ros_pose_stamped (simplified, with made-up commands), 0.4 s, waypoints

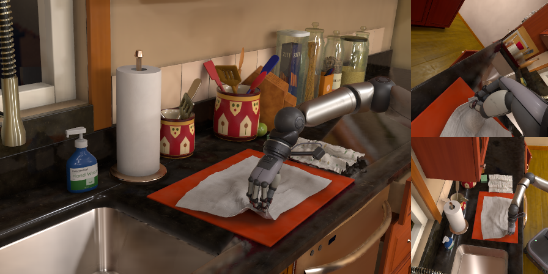R 509 -231 972, 0 0 -100, 74 68 0, 0, tips 14 33 104, 17 43 105, 3 42 105, -10 39 102. Camera 818 772 1487, -16 -93 -33, -99 15 5
pose: {position: {x: 0.5093, y: -0.2311, z: 0.9716}, orientation: {x: 0.402, y: 0.916, z: -0.001, w: 0.002}}
gripper: {position: 0.0000}
thumb: {thumb_x: 0.0140, thumb_y: 0.0334, thumb_z: 0.1037}
index: {index_x: 0.0174, index_y: 0.0428, index_z: 0.1050}
middle: {middle_x: 0.0027, middle_y: 0.0415, middle_z: 0.1051}
ring: {ring_x: -0.0103, ring_y: 0.0388, ring_z: 0.1021}

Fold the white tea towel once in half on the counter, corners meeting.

pose: {position: {x: 0.4687, y: -0.2713, z: 1.0512}, orientation: {x: 0.393, y: 0.919, z: -0.028, w: -0.012}}
thumb: {thumb_x: 0.0187, thumb_y: 0.0713, thumb_z: 0.0793}
index: {index_x: 0.0155, index_y: 0.0190, index_z: 0.0921}
middle: {middle_x: 0.0046, middle_y: 0.0281, middle_z: 0.0973}
ring: {ring_x: -0.0110, ring_y: 0.0391, ring_z: 0.1024}
